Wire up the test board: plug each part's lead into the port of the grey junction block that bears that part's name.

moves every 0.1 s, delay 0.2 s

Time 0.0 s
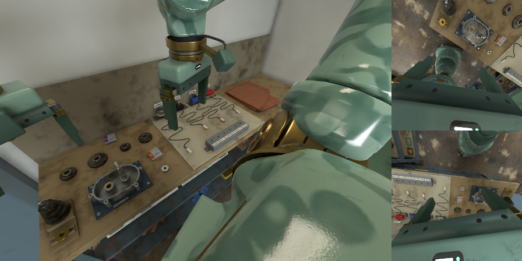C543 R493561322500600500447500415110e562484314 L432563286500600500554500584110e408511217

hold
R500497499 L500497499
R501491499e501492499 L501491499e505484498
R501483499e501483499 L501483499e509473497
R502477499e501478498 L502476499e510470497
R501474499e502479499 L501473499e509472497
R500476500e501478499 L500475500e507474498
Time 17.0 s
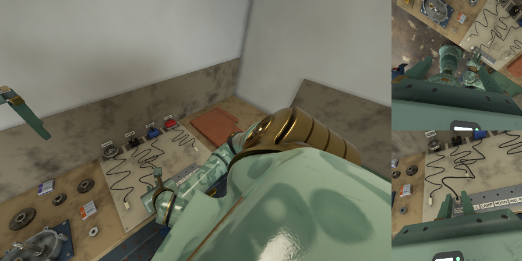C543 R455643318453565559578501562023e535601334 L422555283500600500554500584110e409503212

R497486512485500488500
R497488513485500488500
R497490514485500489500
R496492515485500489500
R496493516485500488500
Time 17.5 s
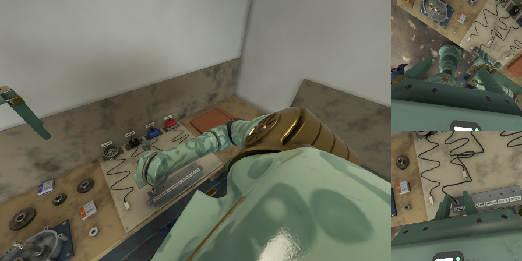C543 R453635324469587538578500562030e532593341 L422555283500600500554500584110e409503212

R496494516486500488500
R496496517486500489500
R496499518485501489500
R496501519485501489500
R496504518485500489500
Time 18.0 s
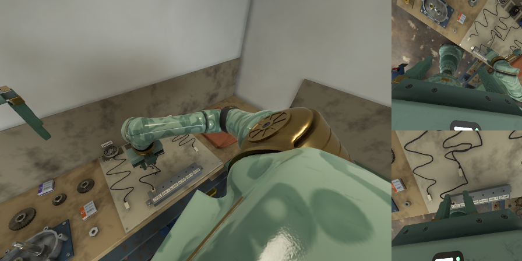C543 R451632333490599513578500562030e526585347 L422555283500600500554500584110e409503212

R496507518486500489500
R496511517487500490500
R497514514487500491500
R499516510489500492500
R499516507493500494500
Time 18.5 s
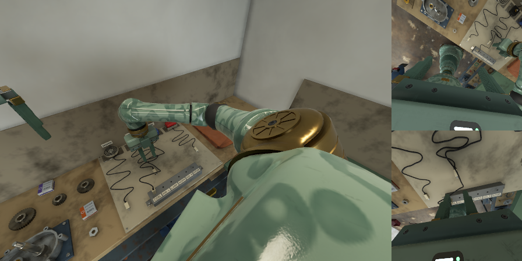C543 R449636344512598485578500562030e515582347 L422555283500600500554500584110e409503212

R500513503496500496500
R500507501
hold
hold
R501500500
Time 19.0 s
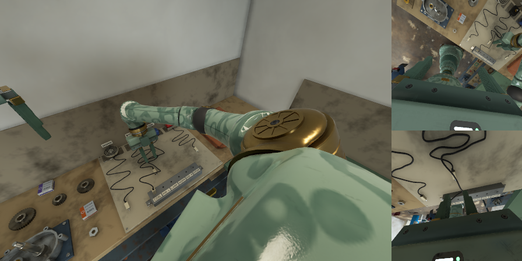C543 R448643347522594472578500562030e506584343 L422555283500600500554500584110e409503212

hold
hold
R495499496
R489498491
R486500489
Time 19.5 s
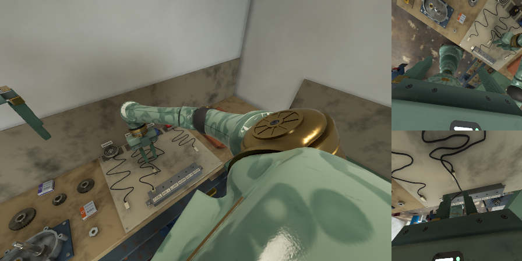C543 R448643347522594473578500562030e506584343 L422555283500600500554500584110e409503212

R486504489500499500500
R489510491
R492515494500499501500
R496518496
R499519498
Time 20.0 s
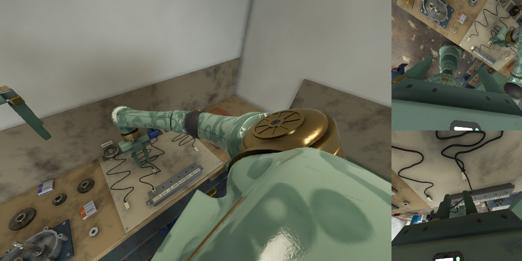C543 R441646342522594473578500563030e500585340 L422555283500600500554500584110e409503212

R499519499
R500519499
R500520500
R501519501
R505514504
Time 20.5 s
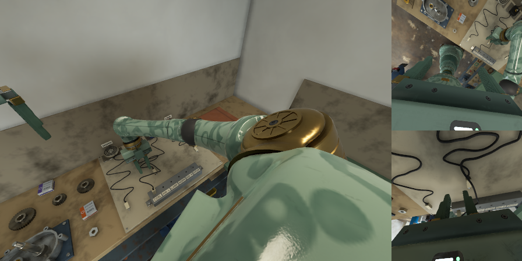C543 R440657341522594473577501563030e497589335 L422555283500600500554500584110e409503212

R511509508
R515504511
R515501512
R511503509
R507506505
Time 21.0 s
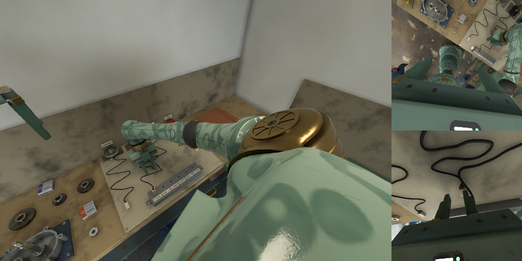C543 R445662345521594473577501563030e498591335 L422555283500600500554500584110e409503212

R503509502
R501509500
R500507500
R500503500
hold
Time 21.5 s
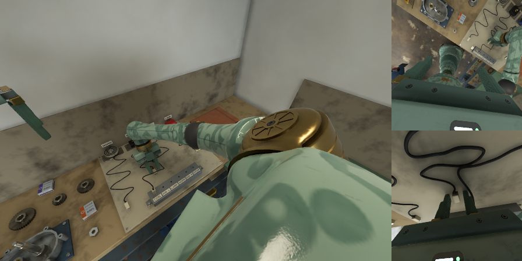C543 R448666347522594473577501564030e500592335 L422555283500600500554500584110e409503212

R500501499501500500470
hold
hold
R500500500
hold
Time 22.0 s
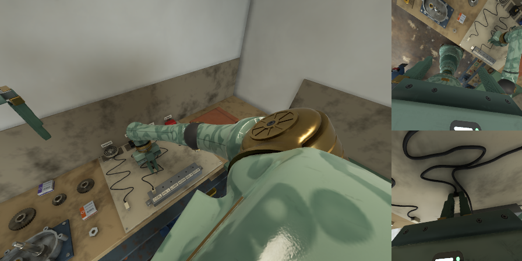C543 R448667347522594474577500563013e499592334 L422555283500600500554500584110e409503212

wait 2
R495494495
R489488491
R485484488
R484481486
R488472490502501501500
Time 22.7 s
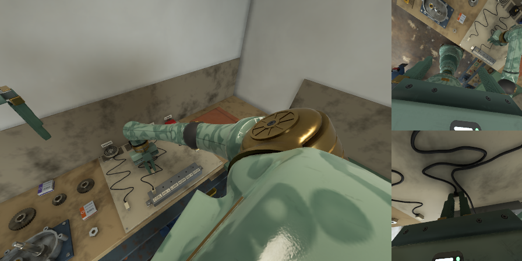C543 R445664345521594474577500563013e499592334 L422555283500600500554500584110e409503212

R495462496504502502500
R502457501508502504500
R505456504513503506500
R510461507515504507500
R514468509516504507500
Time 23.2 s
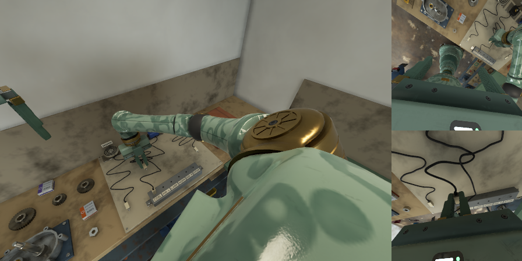C543 R441645342515597483579498561013e503588339 L422555283500600500554500584110e409503212

R518475510516504507500
R521481510516505507500
R525486510516505507500
R528490510517504507500
R530493510517504507500
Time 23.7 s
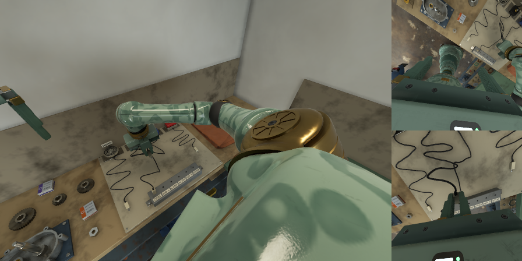C543 R449631347500599513585493552013e520581348 L422555283500600500554500584110e409503212

R532495509517505507500
R533498508517505507500
R533500506516504507500
R533501504516504507500
R533503503517504508500
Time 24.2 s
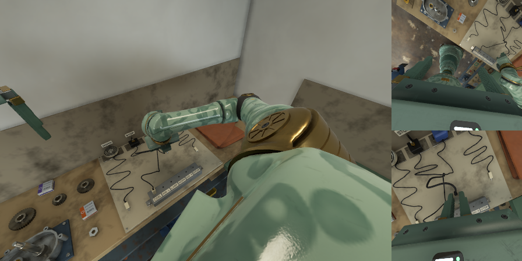C543 R466628352489589544590491542013e540576350 L422555283500600500554500584110e409503212

R532505501517504508500
R531506500517505507500
R529509498517505507500
R527512496517504508500
R523515494518504508500
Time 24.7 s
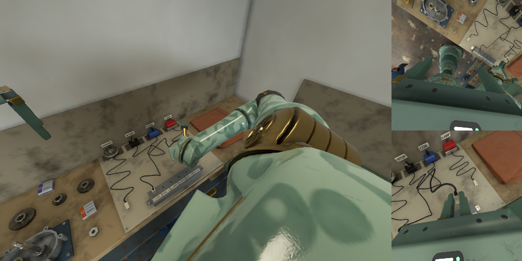C543 R484630353481569570594493532013e555572348 L422555283500600500554500584110e409503212

R519519493517504507500
R514525493516504507500
R509530494514504506500
R504528497510503504500
R501522499505501503500
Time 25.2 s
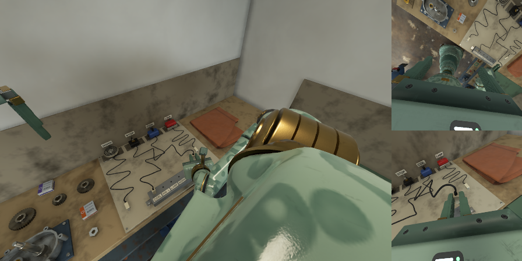C543 R494642349479541589597499524013e559584340 L422555283500600500554500584110e409503212

R500514500
R501506501500500500500
hold
hold
hold
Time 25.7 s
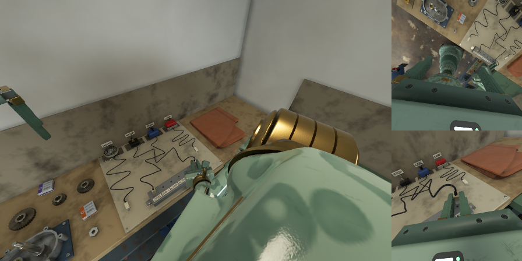C543 R495650349479534592598500522013e557593335 L422555283500600500554500584110e409503212

hold
R496502499
R493505498
R495507498
R499507499
R500508500
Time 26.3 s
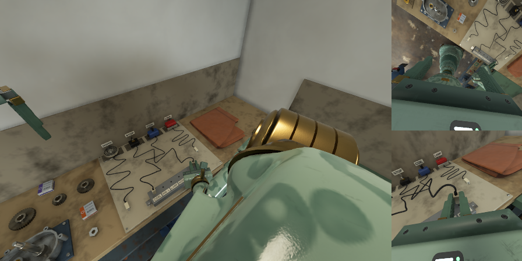C543 R493652349479534592598500522013e555594334 L422555283500600500554500584110e409503212

R501509500
R500509500
R500510500
R500510500
R500508500
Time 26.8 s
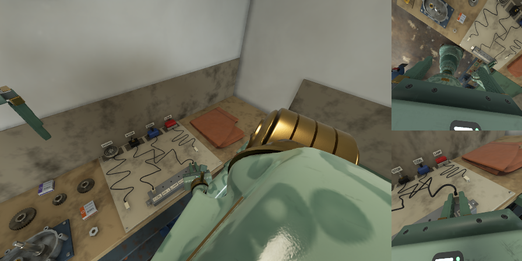C543 R493655349479533592598500522013e554596333 L422555284500600500554500584110e409503212

hold
hold
hold
R500504500
R500501500
R500500500
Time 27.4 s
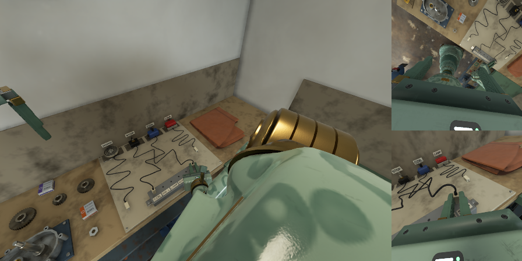C543 R493655349479532592598500522013e554597333 L422555284500600500554500584110e409503212

hold
hold
R500500500500500500510
hold
hold
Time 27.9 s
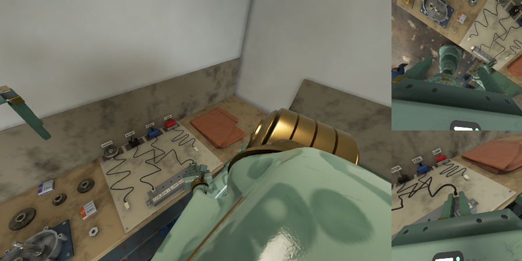C543 R493655349479534592598500522013e554596333 L422555283500600500554500584110e409503212

hold
R500497498499500499500
R500493494497500499500
R500489492494499497500
R499485493490497495500
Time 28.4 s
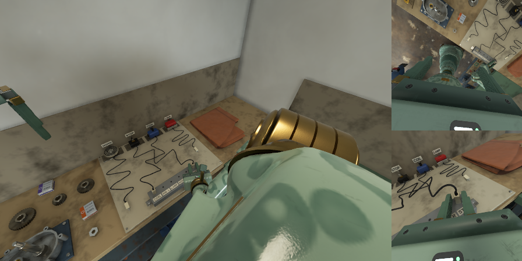C543 R493655348479535591598500522023e554596333 L422555283500600500554500584110e409503212

R496483493487496494500
R492481492484496493500
R489481490483496492500
R485481490484496492500
R482483489484496492507
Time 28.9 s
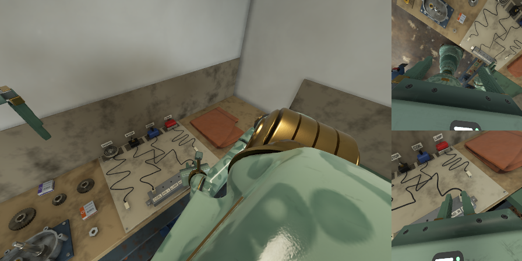C543 R491646344479557579596495528023e557588339 L422555283500600500554500584110e409503212

R480484488483496492500
R477485487483496492500e481495510
R474487486483496492500e476499509
R472488485483496492500e472505505
R470490483482496492500
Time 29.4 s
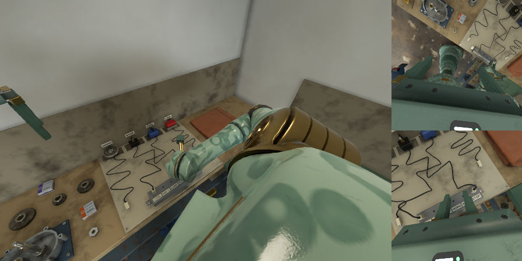C543 R480637338485581556592491538030e551583344 L422555283500600500554500584110e409503212

R468492481482496492500
R466493480483496493500
R465495479483495493500
R464497479483495492500
R462499478483496492500
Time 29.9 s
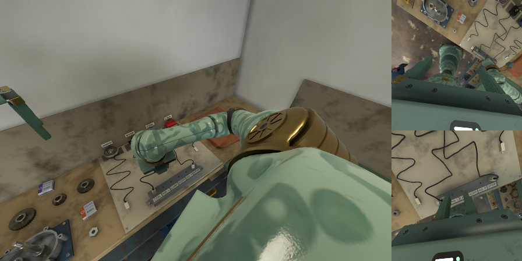C543 R462632328495596527587491548030e532586346 L422555283500600500554500584110e409503212

R461501477483496493500
R462504477484496493500
R462508477484496493500e457508479
R465512479484496493500e461510475
R469515481485497494500
